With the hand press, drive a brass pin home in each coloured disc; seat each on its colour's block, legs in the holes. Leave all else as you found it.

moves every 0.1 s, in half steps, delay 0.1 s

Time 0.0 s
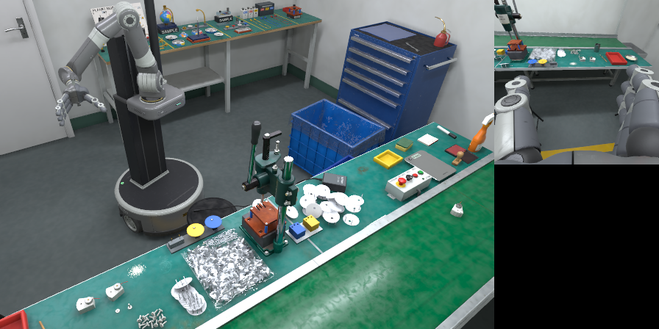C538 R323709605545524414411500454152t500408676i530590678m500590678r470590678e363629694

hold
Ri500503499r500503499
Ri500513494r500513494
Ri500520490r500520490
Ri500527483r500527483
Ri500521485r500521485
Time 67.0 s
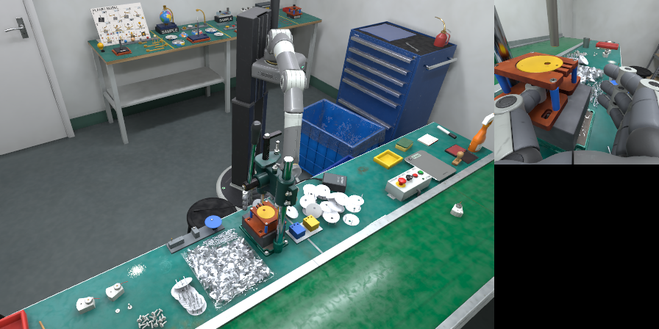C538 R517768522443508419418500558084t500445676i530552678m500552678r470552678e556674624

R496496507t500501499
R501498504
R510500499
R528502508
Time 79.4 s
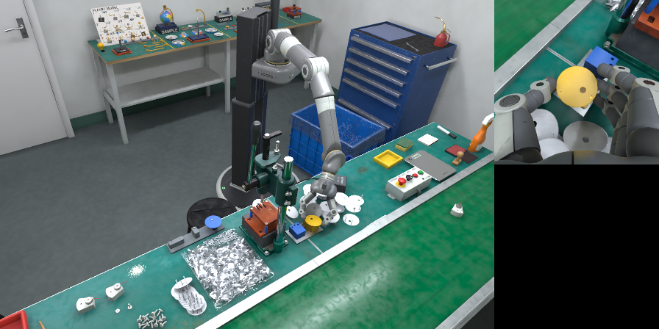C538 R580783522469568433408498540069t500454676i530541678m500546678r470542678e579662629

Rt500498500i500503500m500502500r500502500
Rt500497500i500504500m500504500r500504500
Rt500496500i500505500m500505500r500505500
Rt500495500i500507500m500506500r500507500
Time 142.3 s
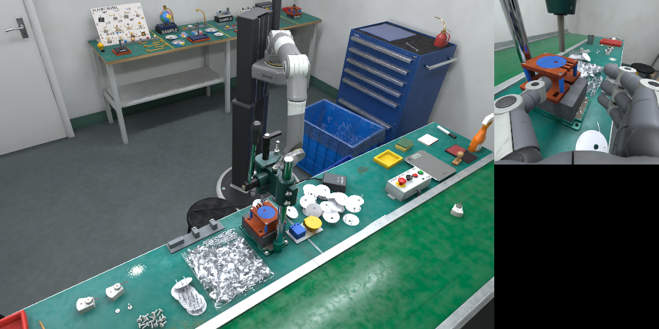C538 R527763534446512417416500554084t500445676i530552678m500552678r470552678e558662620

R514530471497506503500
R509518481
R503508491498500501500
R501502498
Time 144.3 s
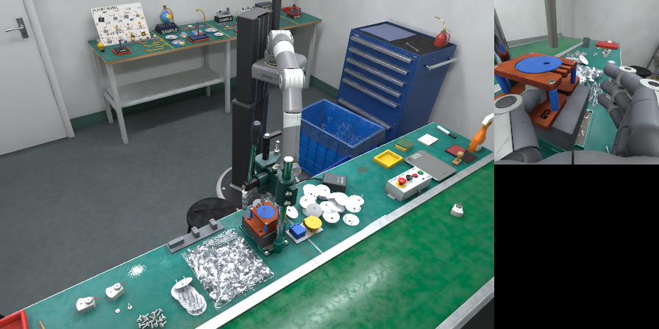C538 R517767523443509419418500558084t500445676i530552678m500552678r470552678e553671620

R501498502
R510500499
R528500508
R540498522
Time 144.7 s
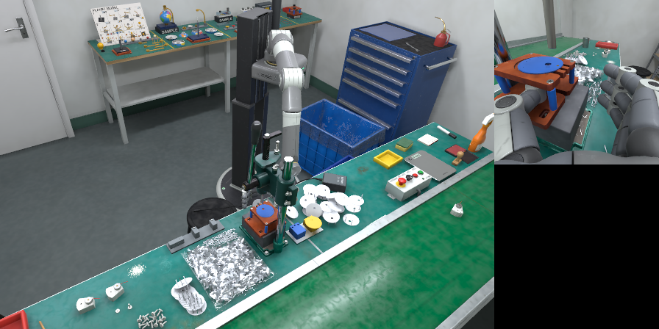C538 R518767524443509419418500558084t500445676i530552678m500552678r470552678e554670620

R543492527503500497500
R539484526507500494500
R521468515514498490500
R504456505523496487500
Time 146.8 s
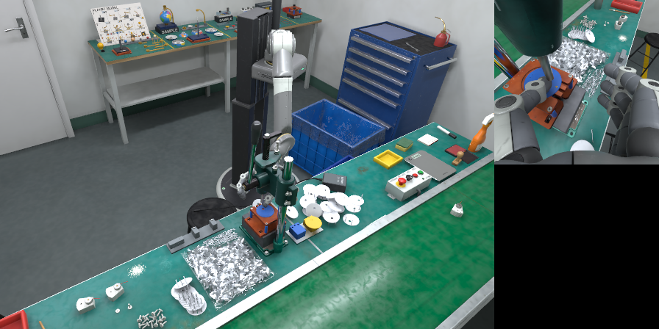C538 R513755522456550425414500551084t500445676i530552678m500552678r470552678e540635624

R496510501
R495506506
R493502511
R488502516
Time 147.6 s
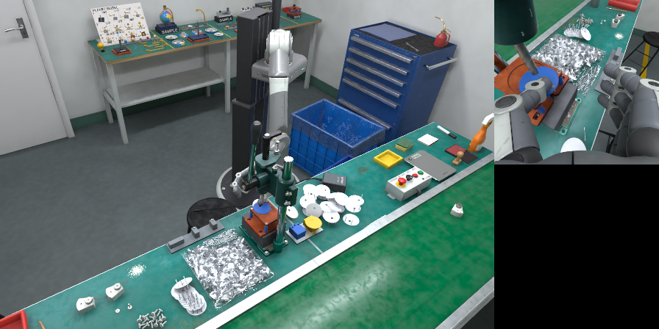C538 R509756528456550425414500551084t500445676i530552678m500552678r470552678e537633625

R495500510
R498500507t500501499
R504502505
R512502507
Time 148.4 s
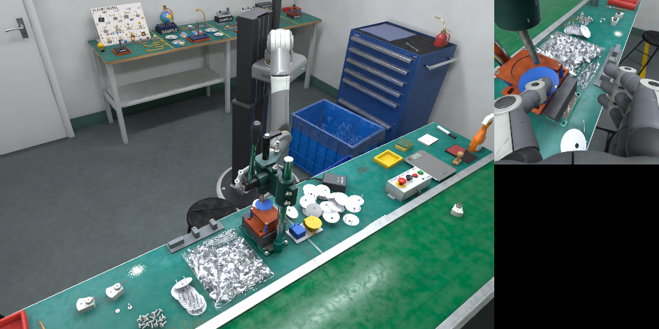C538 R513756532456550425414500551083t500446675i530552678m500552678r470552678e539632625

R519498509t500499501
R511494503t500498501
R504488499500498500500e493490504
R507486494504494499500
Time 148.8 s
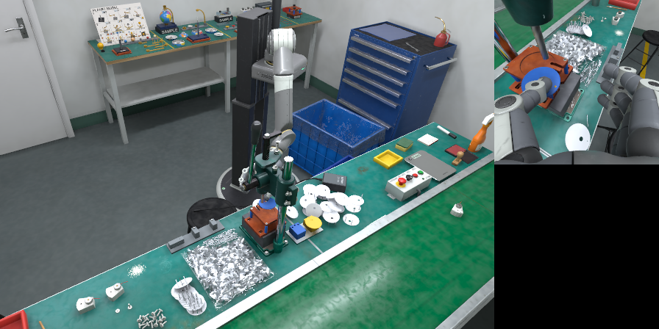C538 R516754533457550425413500550084t500445676i530552678m500552678r470552678e540630626

R513488488508492498500
R524492476512486497500t500501500
R535496469515482495500
R536500466517480495500
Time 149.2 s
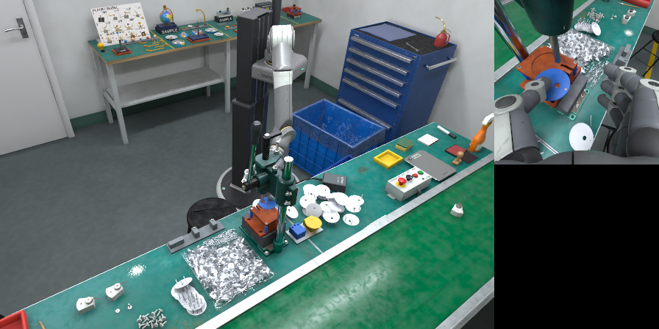C538 R522753528465557426409498541084t500445676i530552678m500552678r470552678e540627627

R534502467517478493500
R529500471515482494500
R521498479512488497500
R514498490506492498500
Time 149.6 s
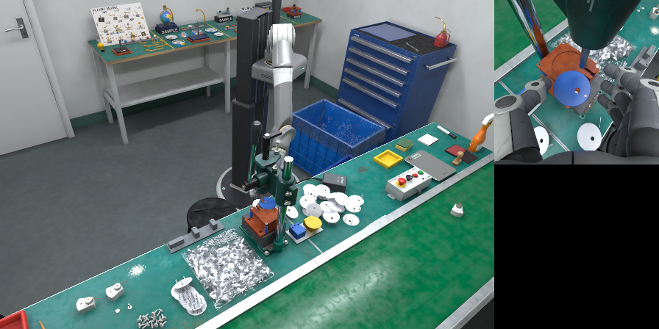C538 R528754522477566429404498529084t500445676i530552678m500552678r470552678e540626627

hold
hold
hold
hold
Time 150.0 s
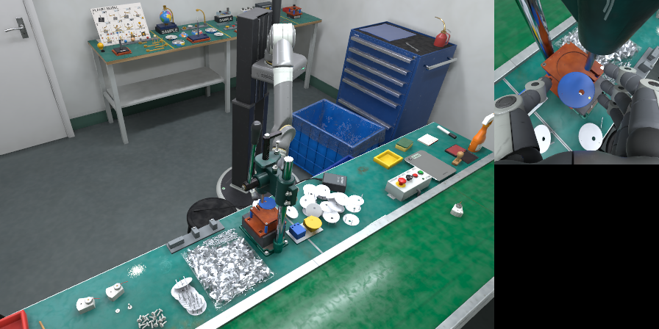C538 R529753521478567429404498527084t500445676i530552678m500552678r470552678e540626627

R500504500
R500512500
R500518500
R500520500
R501516502
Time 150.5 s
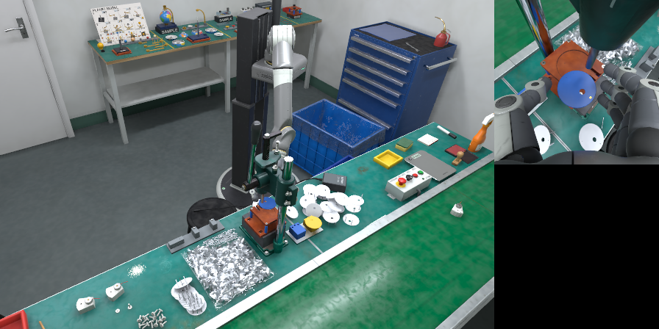C538 R529756521478567429404498527084t500445676i530552678m500552678r470552678e540629626

R501510502
hold
hold
Rt500504500i500496500m500496500r500496500
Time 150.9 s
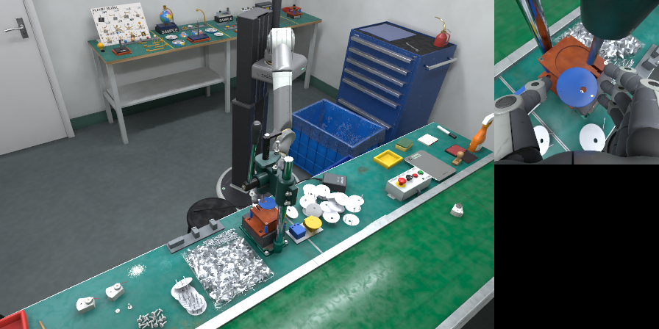C538 R529758521478567429404498528084t500445676i530552678m500552678r470552678e539630626

Rt500505500i500495500m500495500r500495500
Rt500505500i500495500r500495500
Rt500505500i500495500m500495500r500495500
Rt500505500i500495500m500495500r500495500
Rt500500499i500500499m500500499r500499500
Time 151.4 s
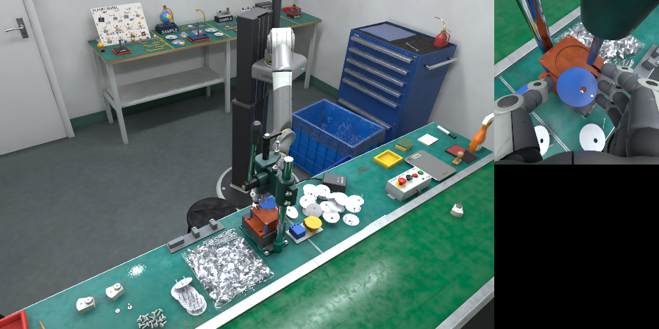C538 R529758521478567429404498528072t500451676i530546678m500547678r470546678e539630626

Rt500504500i500498500m500498500r500498500
Rt500507499i500497499m500497499r500497499
Ri500496500m500496500
Rt500507500i500496500m500494500r500496500
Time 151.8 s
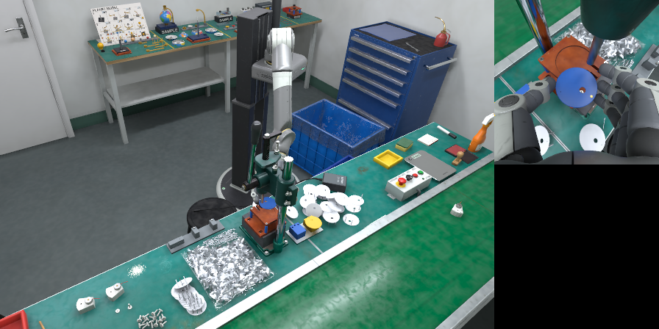C538 R529758521478567429404498528068t500454676i530543678m500546678r470543678e539630626

Rt500506499i500497500m500493499
Rm500493499
Rt500503500
Rt500502500m500494500
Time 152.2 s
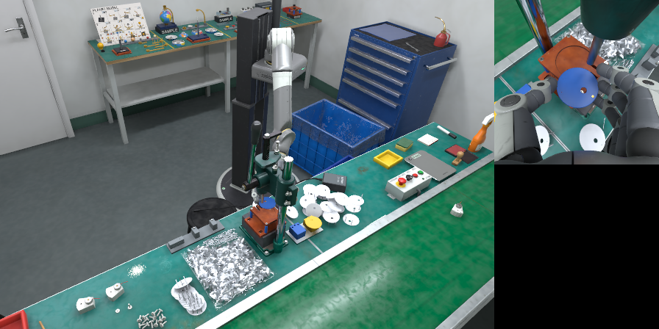C538 R529758521478567429404498527067t500456675i530540678m500547678r470540678e539630626

R501494502t500501500i500501500m500495500r500501500
R503488503
R516488512500502500500t500501500
R532490522500504500500r500501500
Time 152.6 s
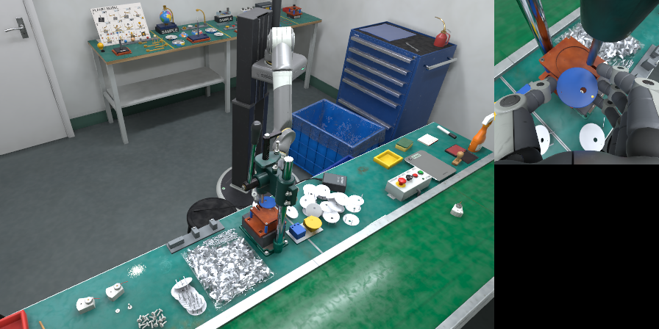C538 R529757522478567429404498528068t500455676i530540678m500546678r470540678e540628627

R546492530500506500500m500496500
R555498532500508500500i500501500
R555500517500508500500
R551500495500508500500t500501500e550506500
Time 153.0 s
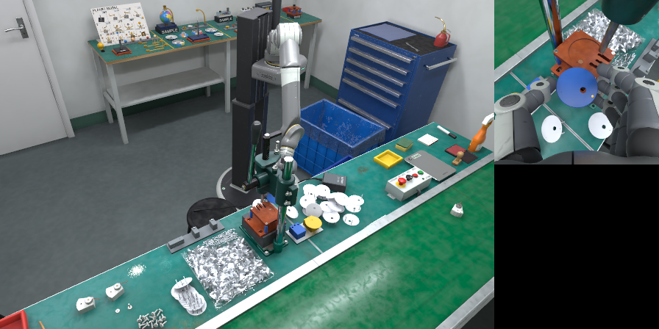C538 R540756528475567430405499532068t500454676i530541678m500546678r470541678e550625628

R543502470500508500500e549520496
R539502449501508502500t500502500e550536491
R537502437501506502500m500495499e545544491
R535502429500504500500t500503499i500499500
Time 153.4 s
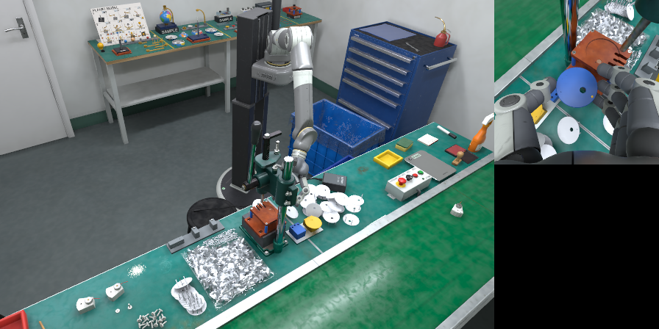C538 R549756520471567432407498538069t500454676i530541678m500546679r470541678e561632626

R532502432499504498500
R529500437500504500500
R522500454500504500500m500496500
R512500471
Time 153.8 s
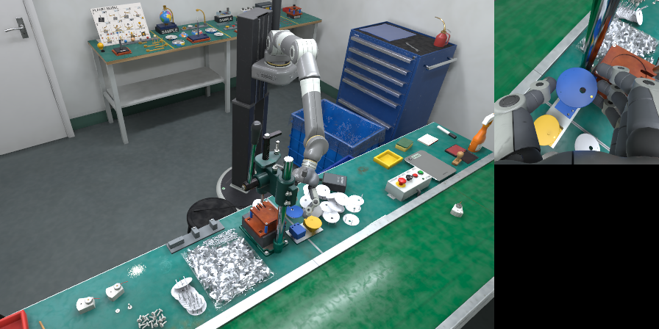C538 R556756505469567433409498541068t500454676i530541678m500545678r470541678e563644623

hold
hold
hold
R500500500
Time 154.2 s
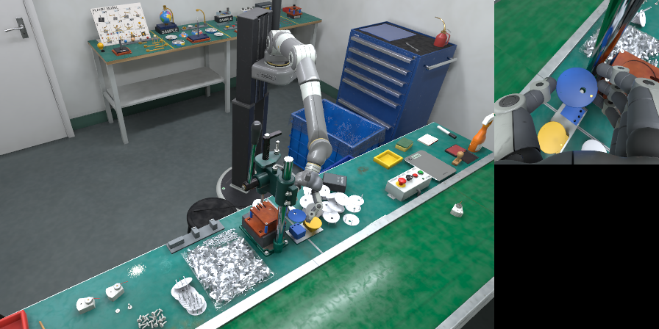C538 R557756503469567433409499541068t500454675i530540678m500546678r470541678e563645623

hold
R504506505
R510516514
R521530523502502501500
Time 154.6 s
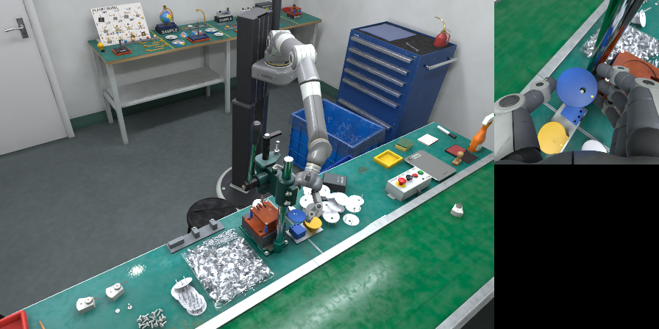C538 R557758504469567433409499541068t500454675i530540678m500546678r470541678e564646623

R527540527504502501500
R522548525
R515552521502500499500
R510548512
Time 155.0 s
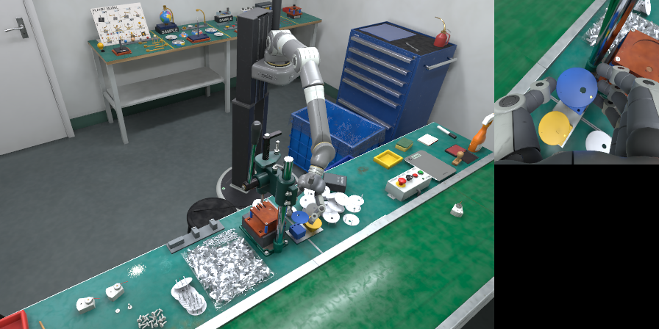C538 R562767509468569435409497542068t500454675i530540678m500546678r470541678e568651623

R504540505
R501530504
R501520502
R502514499
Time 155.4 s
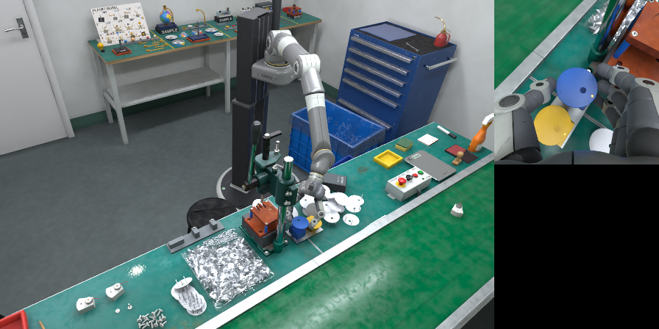C538 R563775510468569435409497542068t500454675i530540678m500546678r470541678e569657622

R500514500
R500510500
R500508500
R500508500
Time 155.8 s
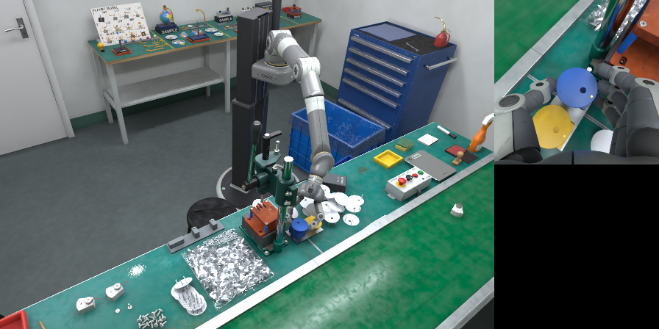C538 R563778510468569435409498542068t500454675i530540678m500546678r470541678e569660622

R501508502
hold
Rt500503500m500495499r500498500
Rt500504500
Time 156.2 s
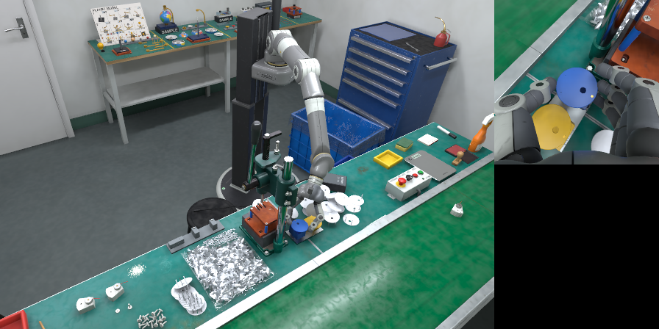C538 R563779510468569435409497542068t500454675i530540678m500546678r470542678e569660622

hold
hold
hold
R501500498t500503500
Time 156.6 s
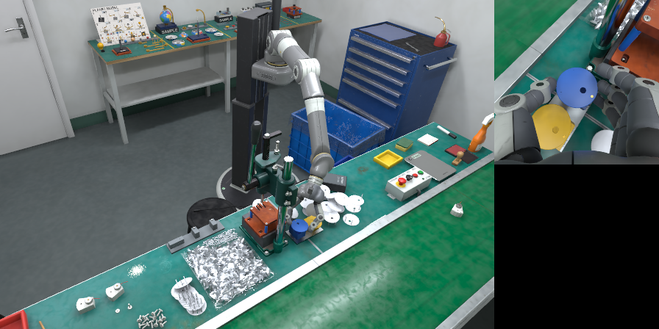C538 R563779510468569435409497542068t500454676i530540678m500546678r470542678e569660622

R501502498r500499500
R499502498500500500500t500502500m500496500
hold
Rt500503500m500495500r500498500
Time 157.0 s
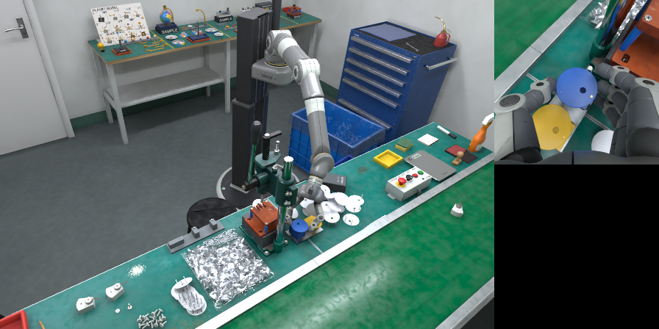C538 R563779510468569435409497542068t500454676i530540678m500546678r470542678e569661622

Rr500497500
R502502499t500504500
R502506499
R501510498t500503500r500498500
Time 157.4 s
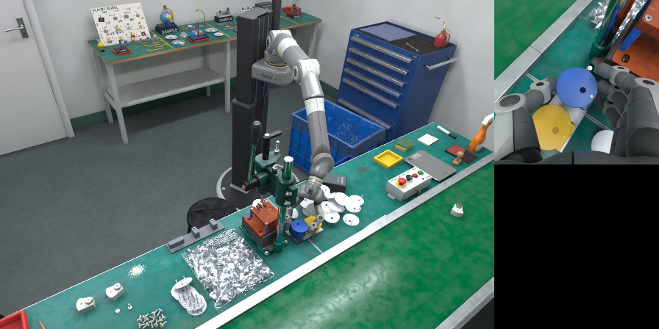C538 R563780510468569435409497542068t500454676i530540678m500545678r470542678e569661622

R501516498
R502518499t500502500m500496500r500498500
R502514499
R499506498t500501500m500498500r500499500
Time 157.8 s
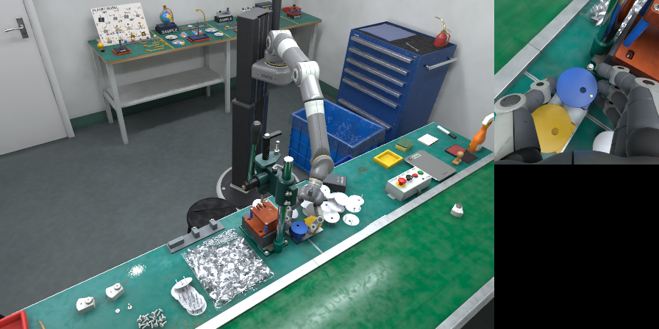C538 R564783510468569435409497542068t500454676i530540678m500546678r470543678e569665622

R499502498t500501500m500499500r500499500
Rt500499500i500502500m500501500r500502500
Rt500497500i500503500m500503500r500503500
Rt500495500i500505500m500504500r500504500
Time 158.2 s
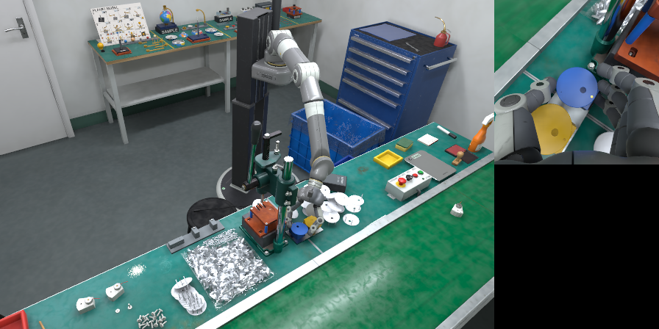C538 R564783510468569435409497542070t500453676i530541678m500547679r470545678e569665622

Rt500494500i500508500m500506500r500506500
Ri500507500m500506499
Rm500503499r500503500
Rm500499500
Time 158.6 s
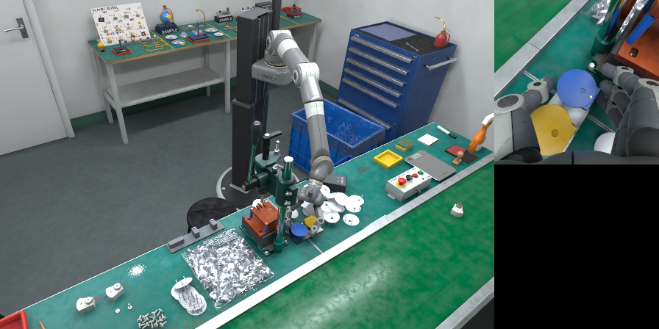C538 R564784510468569435409497542082t500448676i530549678m500553678r470550678e569665622

hold
Rm500498500
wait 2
R500492500
R501482502
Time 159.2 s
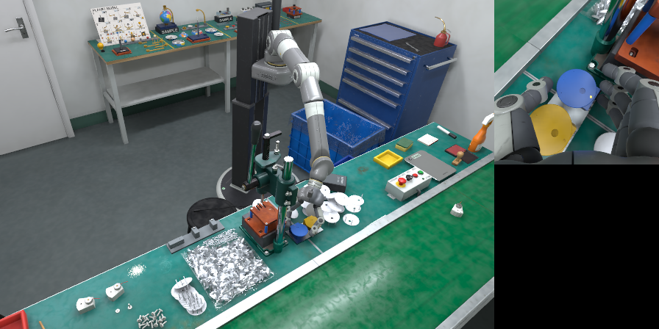C538 R563783510468569435409497542080t500447676i530550678m500551678r470551678e569665622

R501470504
R500462508
R502458522498498501500
R503456539496496501500
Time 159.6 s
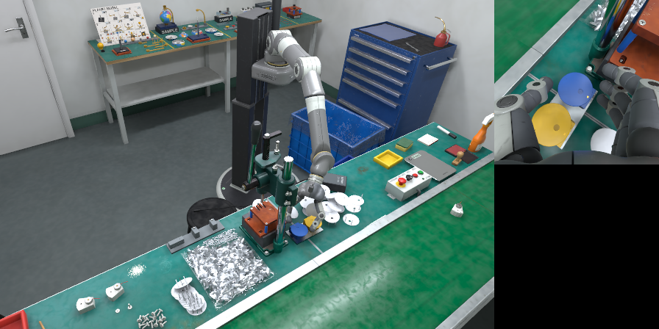C538 R564775513469568434409498541080t500447676i530550678m500551678r470551678e571655623

R503454551496494501500e520422517
R503452560496494499500e515418521
R503456560494494500500e504426520
R504460555496494499500
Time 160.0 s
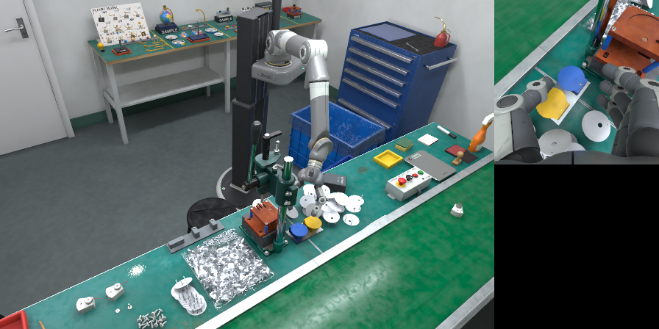C538 R565765525472565430407499536080t500447676i530550678m500551678r470551678e574637627

R501472539498496501500
R501484523498498501500
R503494510
hold
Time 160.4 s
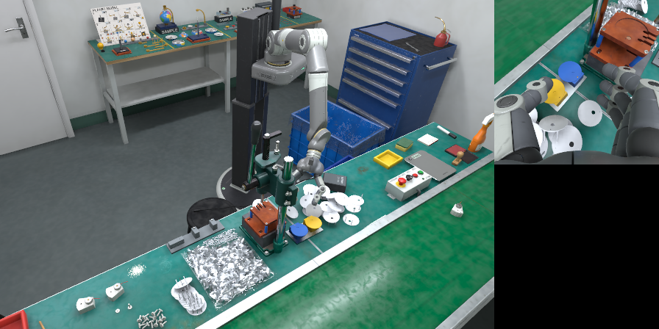C538 R566760531474564428406500534080t500447676i530550678m500551678r470551678e573630629

R500500500
hold
hold
hold
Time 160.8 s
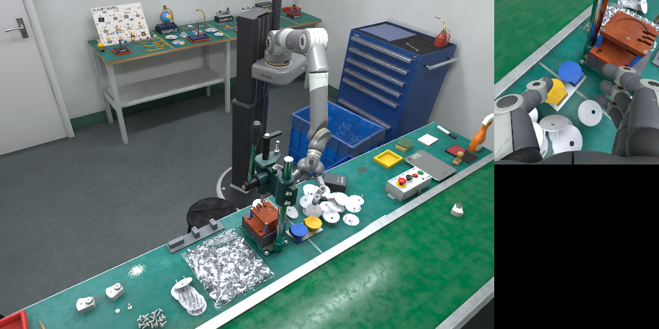C538 R566760531474564428406500534080t500447676i530550678m500551678r470551678e573630629

R498500501
hold
hold
hold
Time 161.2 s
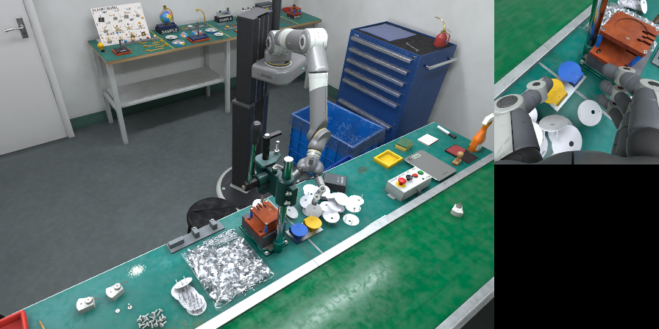C538 R565760531474564428406500534080t500447676i530550678m500551678r470551678e573630629

done
